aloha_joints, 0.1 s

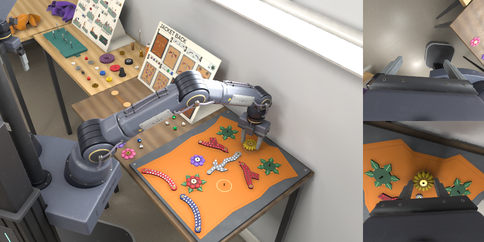R joints 53 46 4 56 -17 64 -27, 405 -662 41, 0 0 -100, -30 -95 0, 54. L joints -22 -4 -24 110 -23 75 5, 340 299 259, 0 0 -100, 0 -100 0, 110. Torso joints 501. Base. Camera -644 -695 1086, 71 21 -68, 29 -96 0
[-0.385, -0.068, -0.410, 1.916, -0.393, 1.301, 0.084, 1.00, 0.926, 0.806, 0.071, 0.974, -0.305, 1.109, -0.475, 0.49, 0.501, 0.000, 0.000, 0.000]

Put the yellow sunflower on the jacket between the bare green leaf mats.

[-0.385, -0.068, -0.410, 1.916, -0.393, 1.301, 0.084, 1.00, 0.929, 0.817, 0.069, 0.976, -0.306, 1.093, -0.475, 0.40, 0.501, 0.000, 0.000, 0.000]
